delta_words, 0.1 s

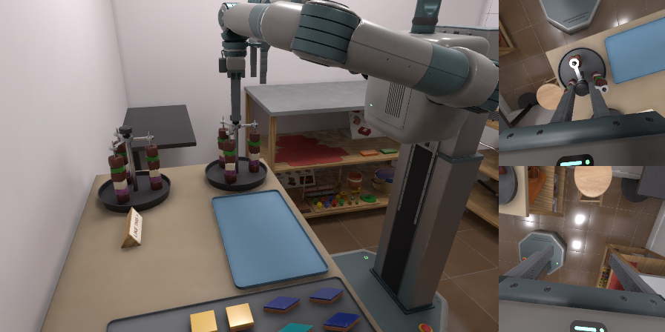R 37 260 1332, 0 100 0, -25 0 97, 128. L -38 288 926, 0 100 0, 8 0 -100, 32. Base. Camera 496, 0 44 90, 100 -1 0

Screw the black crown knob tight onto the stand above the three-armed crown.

R right 0 L down 1 near 1 cw 2 close 6 B500500500
